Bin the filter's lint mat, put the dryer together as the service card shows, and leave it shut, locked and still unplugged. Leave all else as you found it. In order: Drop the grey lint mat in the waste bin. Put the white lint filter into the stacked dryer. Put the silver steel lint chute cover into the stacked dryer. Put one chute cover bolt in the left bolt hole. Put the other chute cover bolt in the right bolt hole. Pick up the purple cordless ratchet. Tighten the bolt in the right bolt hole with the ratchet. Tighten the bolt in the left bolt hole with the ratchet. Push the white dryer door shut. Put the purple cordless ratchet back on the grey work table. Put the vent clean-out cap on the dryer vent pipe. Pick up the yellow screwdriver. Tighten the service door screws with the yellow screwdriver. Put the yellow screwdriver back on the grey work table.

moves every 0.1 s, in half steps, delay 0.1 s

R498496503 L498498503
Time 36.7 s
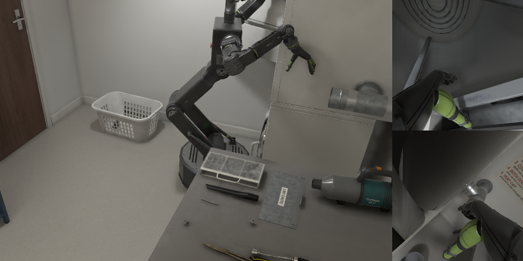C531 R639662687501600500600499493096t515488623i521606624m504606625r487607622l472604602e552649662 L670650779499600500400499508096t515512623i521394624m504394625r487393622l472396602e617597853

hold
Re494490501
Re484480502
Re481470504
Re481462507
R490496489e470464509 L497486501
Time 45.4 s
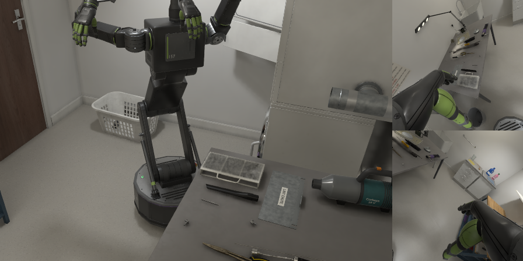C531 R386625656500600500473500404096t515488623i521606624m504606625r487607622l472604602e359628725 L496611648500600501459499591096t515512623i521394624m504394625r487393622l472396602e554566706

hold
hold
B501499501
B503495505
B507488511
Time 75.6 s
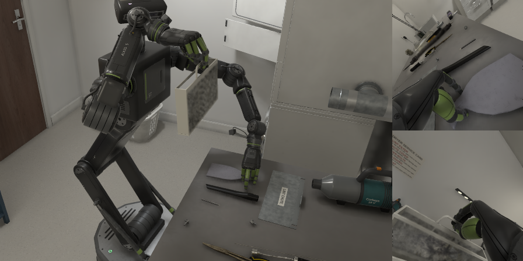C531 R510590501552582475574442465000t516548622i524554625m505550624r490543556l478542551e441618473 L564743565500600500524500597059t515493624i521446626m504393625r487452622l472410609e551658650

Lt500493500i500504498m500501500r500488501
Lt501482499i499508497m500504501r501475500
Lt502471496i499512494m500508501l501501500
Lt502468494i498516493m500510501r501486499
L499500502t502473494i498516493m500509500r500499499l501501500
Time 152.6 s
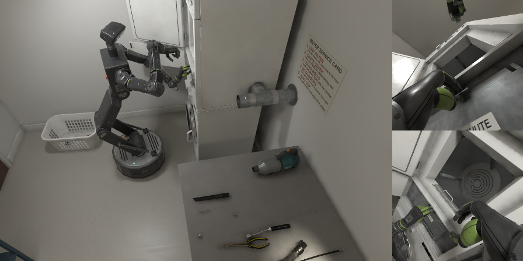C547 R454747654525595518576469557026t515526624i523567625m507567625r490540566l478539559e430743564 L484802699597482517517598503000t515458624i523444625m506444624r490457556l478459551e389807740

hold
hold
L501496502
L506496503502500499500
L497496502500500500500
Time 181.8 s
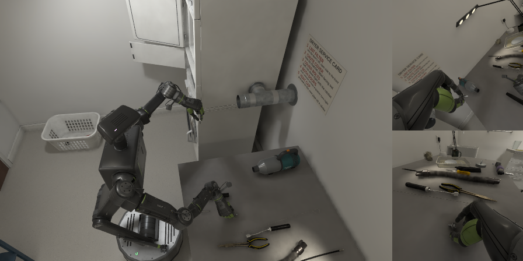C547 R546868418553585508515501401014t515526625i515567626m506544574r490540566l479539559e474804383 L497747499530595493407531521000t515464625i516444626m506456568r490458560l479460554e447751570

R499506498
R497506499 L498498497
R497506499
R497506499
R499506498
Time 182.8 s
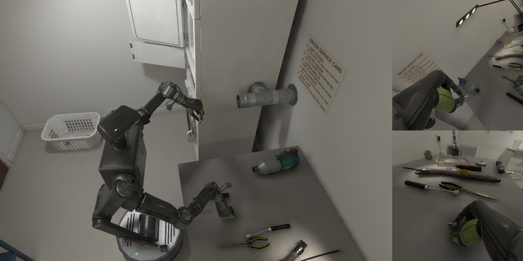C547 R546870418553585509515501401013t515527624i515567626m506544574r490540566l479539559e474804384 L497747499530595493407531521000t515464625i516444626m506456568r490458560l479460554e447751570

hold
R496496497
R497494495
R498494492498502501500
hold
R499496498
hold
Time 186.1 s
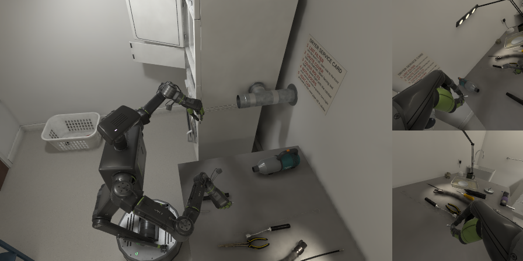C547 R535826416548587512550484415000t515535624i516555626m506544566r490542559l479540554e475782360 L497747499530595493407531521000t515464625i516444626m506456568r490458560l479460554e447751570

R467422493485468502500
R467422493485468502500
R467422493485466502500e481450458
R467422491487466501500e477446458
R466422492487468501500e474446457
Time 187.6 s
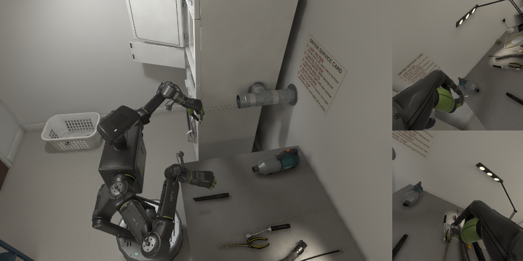C547 R508764410533594513594466502000t515535624i516555626m506544566r490542559l479540554e452749332 L497747499530595493407531521000t515464625i516444626m506456568r490458560l479460554e447752570

R466422496485468502500
R469428497487470501500
R473440497489474501500
R485464497494484501500
R495486498
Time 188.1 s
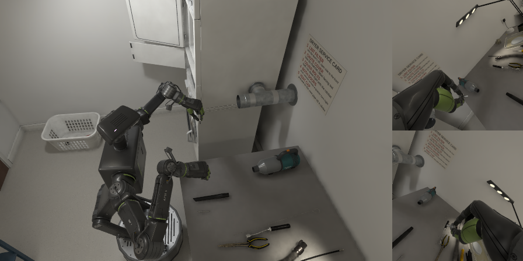C547 R501747409530595510591469529000t515535624i516555626m506544566r490542559l479540554e448744331 L497747499530595493407531521000t515464625i516444626m506456568r490458560l479460554e447752570

hold
hold
hold
R496500500
hold
R497500502
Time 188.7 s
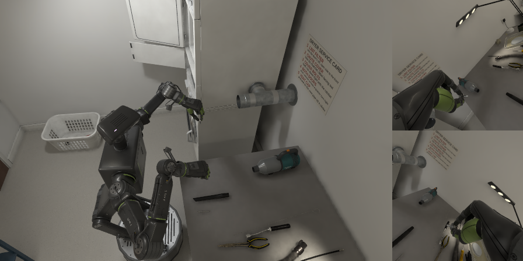C547 R501747409530595510591469529000t515535624i516555626m506544566r490542559l479540554e448744331 L497747499530595493407531521000t515464625i516444626m506456568r490458560l479460554e447752570

R498500501
hold
hold
B500501501
B497507505
B491518512
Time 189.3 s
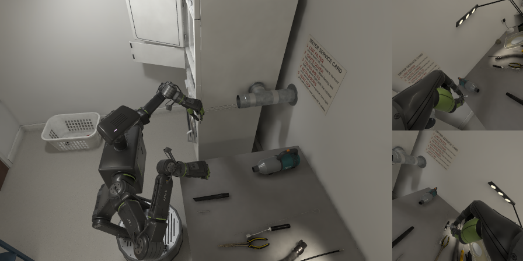C547 R501748410529595510591469529000t515535624i516555626m506544566r490542559l479540554e449744332 L497747499530595493407531521000t515464625i516444626m506456568r490458560l479460554e446752571

R493496508497500499500 B485530521
B480540529
B475548534
B472554537
B472555538
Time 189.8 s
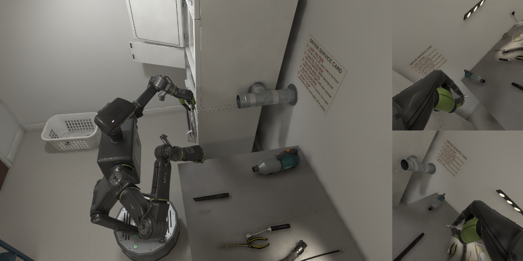C547 R493747440529595512587469538000t515535624i516555626m506544566r490542559l479540554e449743361 L480747529531595496406531512000t515464625i516444626m506456568r490458560l479460554e419752598

B474552537
B476546534
B480538528
B486528520
B493516511
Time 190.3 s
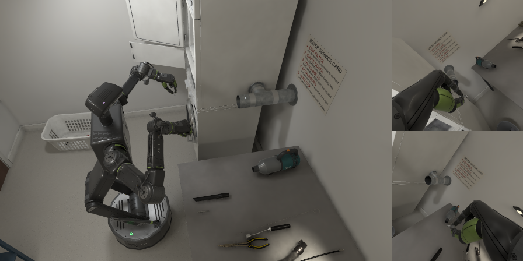C547 R478747477527595515582469548000t515535624i516555626m506544566r490542559l479540554e445744389 L455747563531595500405531500000t515464625i516444626m506456568r490458560l479460554e390751621

B498506504
B501505501
B503511502
B504518505
B505525507
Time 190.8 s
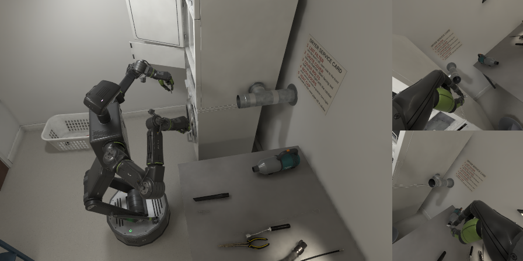C547 R478748481526595517581469549000t515535624i516555626m506544566r490542559l479540554e445744396 L453747567531595501405531499000t515464625i516444626m506456568r490458560l479460554e386752627

B505532508
B506538510
B508543511
B509547512
B509551513
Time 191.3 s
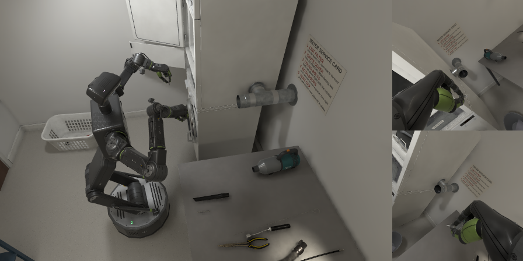C547 R475747507526595517579469553000t515535624i516555626m506544566r490542559l479540554e446744421 L447747592531595502405531495000t515464625i516444626m506456568r490458560l479460554e379752650

B510555515
B511559516
B511562516
B511564516
B511565517
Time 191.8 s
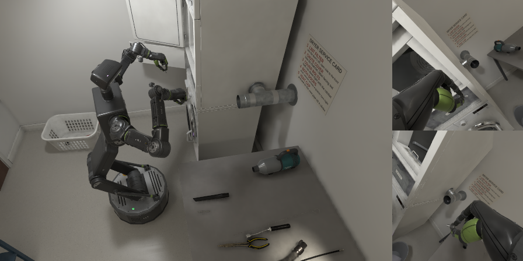C547 R471748545525595518576469557000t515535624i516555626m506544566r490542559l479540554e447743458 L438747629531595504405531489000t515464625i516444626m506456568r490458560l479460554e365752683

B511565517
B511564517
B511563516
B511562516
B511560515
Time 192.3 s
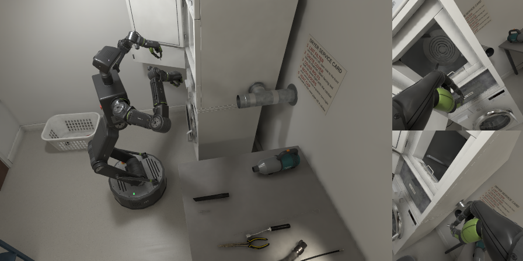C547 R462748587524595520572469562000t515535624i516555626m506544566r490542559l479540554e444743499 L424747668530595505406531483000t515464625i516444626m506456568r490458560l479460554e349751717

B510557515
B510553514
B509548513
B508543511
B507539510
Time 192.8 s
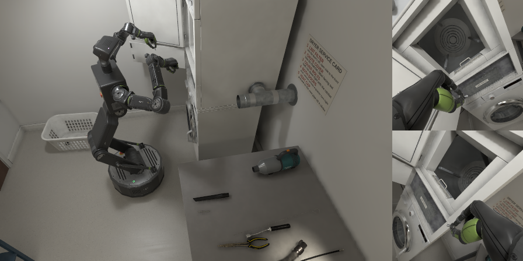C547 R454748622523595521569469566000t515535624i516555626m506544566r490542559l479540554e441744531 L411747701530595507407531478000t515464625i516444626m506456568r490458560l479460554e335751745

B506533509
B505527507
B504521505
B503514504
B501507502
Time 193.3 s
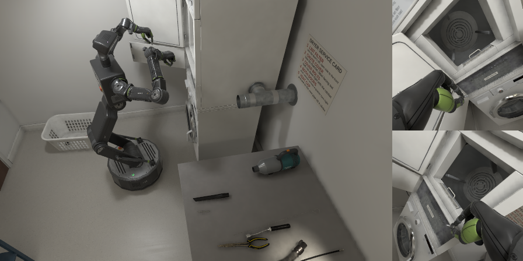C547 R448747640522595522567469567000t515535624i516555626m506544566r490542559l479540554e438744546 L404747718530595508408531476000t515464625i516444626m506456568r490458560l479460554e327751758

hold
hold
hold
hold
hold
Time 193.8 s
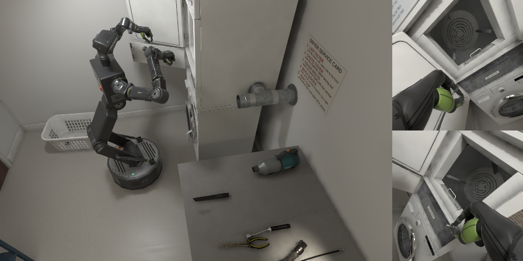C547 R448748640522595522567469567000t515535624i516555626m506544566r490542559l479540554e438743547 L404747718530595508408531476000t515464625i516444626m506456568r490458560l479460554e327752758

R498508505492494490500 L502504499
R501518506486488483500 L508508493502498499500
R502524508481486478500 L515512490
R504526507479484475500 L518514488502496499500
R503528510478482473500 L521516488503496498500
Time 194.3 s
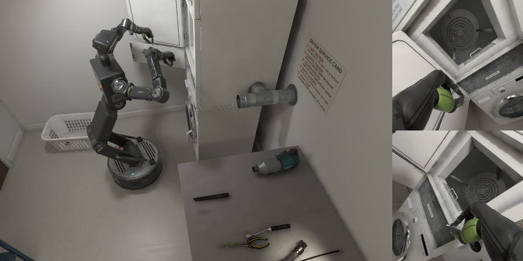C547 R450752642533593514557469576000t515535624i516555626m506544566r490542559l479540554e440744549 L406749717530595509408531475000t515464625i516444626m506456568r490458560l479460554e330752758

R503528510478484473500 L523518487503496498500
R503528510478484473500 L523520487502496499500
R503528510478482473500 L522520486502494499500
R503528510479482475500 L524520485503494498500
R506528510481484474500 L524520486503496498500
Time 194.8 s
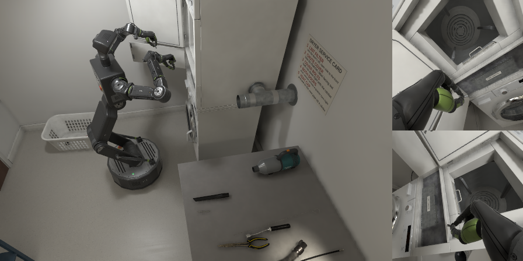C547 R452760644554584502536474590000t515535624i516555626m506544566r490542559l479540554e442746552 L413755714531594513410533471000t515464625i516444626m506456568r490458560l479460554e337753756

R510526513480484472500 L523520487503496498500
R514522517478482473500 L523520487503496498500
R515522519479482475500e506502515 L523520487503496498500
R517524518479484475500 L523520487502496499500
R516526516478484473500 L524520486502496499500
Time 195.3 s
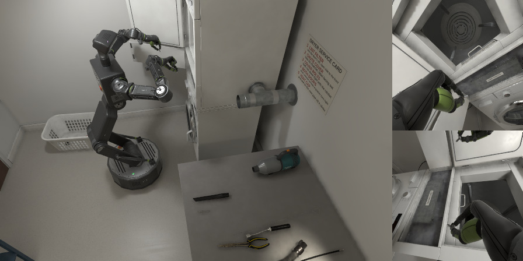C547 R457766649573568497516487598000t515535624i516555626m506544566r490542559l479540554e444747556 L420761711531594517412535469000t515464625i516444626m506456568r490458560l479460554e345755754

R514528517478482473500 L524518486503494498500
R512530518478482473500 L523520487503494498500
R513532516479484475500i501492497l500501499 L522520486503496498500
R512534514479484475500 L523520487502496499500
R510534513480482472500 L523520487502496499500
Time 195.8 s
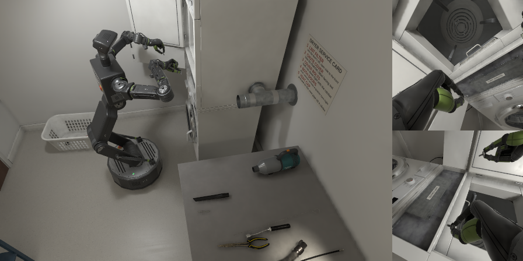C547 R462774653588547498500505600000t515535624i516555626m506544566r490542559l479541553e446751560 L427767708531593521413537466000t515464625i516444626m506456568r490458560l479460554e353757750

R509536511478482473500 L524518486503496498500
R508536510479484475500 L524518486503496498500
R507536508479484475500i500498499 L523520487503494498500
R505536504479482475500t500502501i500501502m500500508r500498507l500498507e500510500 L521520488
R501522502487488484500i500500501 L512512493502498499500e513500490
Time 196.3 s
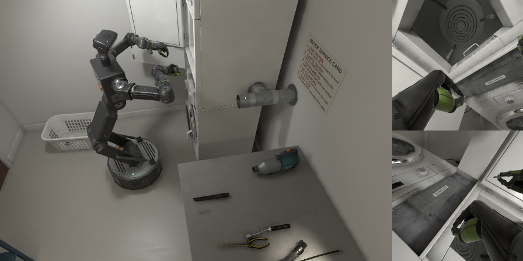C547 R466784657597525505488527596000t516538623i517550624m506544566r490542559l479541553e447755561 L434773705531592524415538463000t515464625i516444626m506456568r490458560l479460554e360759746

R497504499496496493500t499503501 L503502496
Rt500502500i500499500
Rt500506498i501494498m500500499r500501500l500500499 L496498500
Rt501507497i501492497m500500497r500500497l501500497
Rt500505498i501494498
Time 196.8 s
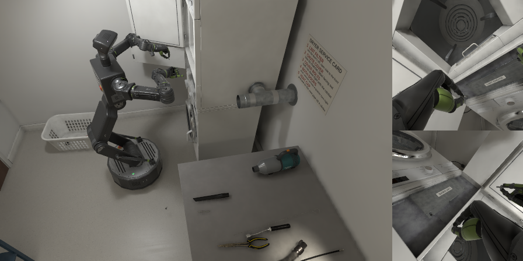C547 R466786657598520508486531594000t515540625i517551625m506544574r490540565l478539559e447755561 L436774704531592525416539463000t515464625i516444626m506456568r490458560l479460554e360758746

Rm500500497r500500497l501500497
Rm500500497r500501498l500501498 L497498499
Rm500500497
Ri501496499r499501498l500501499
hold
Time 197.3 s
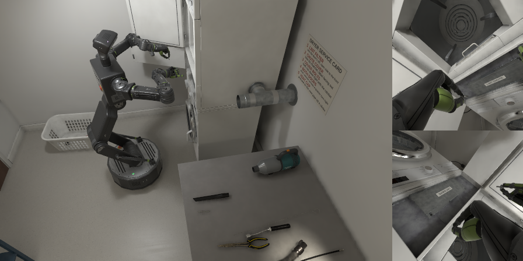C547 R466786657598520508486531594000t515540624i517551625m506544569r491541561l479540555e447755561 L436774704531592525416539463000t515464625i516444626m506456568r490458560l479460554e360758746

hold
hold
hold
hold
hold
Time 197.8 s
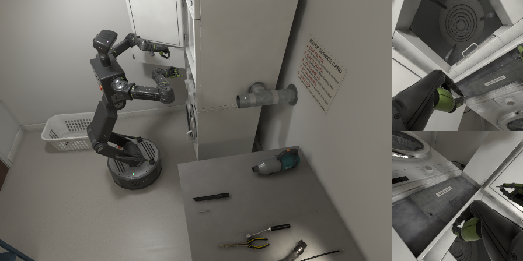C547 R466786657598520508486531594000t515540624i517551626m506544568r490541560l479540555e447755561 L436774704531592525416539463000t515464625i516444626m506456568r490458560l479460554e360758746

Rt500504499
hold
Ri500497499
hold
L498498501
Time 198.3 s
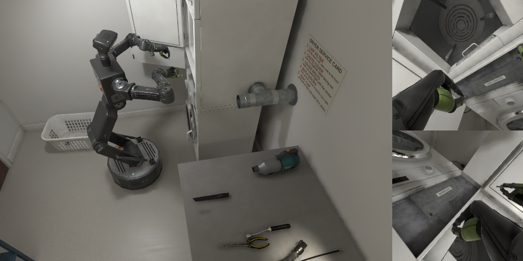C547 R466786657598520508486531594000t515539625i517550625m506544568r490541560l479540555e447755561 L436774704531592525416539463000t515464625i516444626m506456568r490458560l479460554e360758746

R498502501t501505498 L501504506494494497500
R500506500500502500500 L505512513486486492500
R501508502500504500500 L505516518483482489500
R501508502499504498500t500504498i501498499 L506518519482482487500
R503508501497504499500 L507518521481482486500
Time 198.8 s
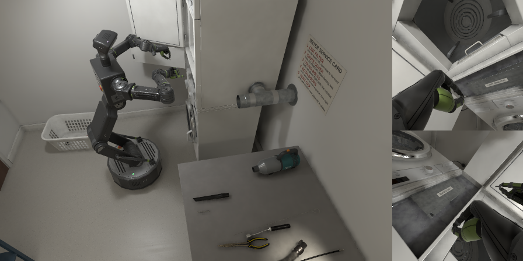C547 R466787657598520506488531594000t515539624i517550625m506544568r490541560l479540555e447756563 L437777706534592519422539451000t515464625i516444626m506456568r490458560l479460554e360763747

R504510503498504501500 L507518521481482486500
R504512503500506500500 L508518518482480487500
R504512500500506500500 L508518518480480488500
R504512500500506500500 L507518517480482488500
R504512503500506500500 L507518517482482487500
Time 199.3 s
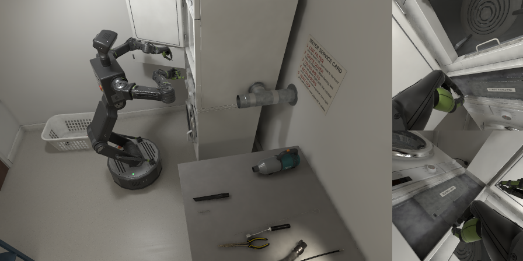C547 R468791657598520501492532594000t515538624i518548625m506544568r490541560l479540555e448758566 L441782712543590509438536431000t515464625i516444626m506456568r490458560l479460554e358771747

R504512503500506500500i500501500 L508518518482480487500e496518500
R505512502500506500500 L508518518481480486500
R504514503500504500500 L506520519482482487500
R503514501498504501500t500505499 L506518519480482488500
R504512500498506501500 L508518518480482488500
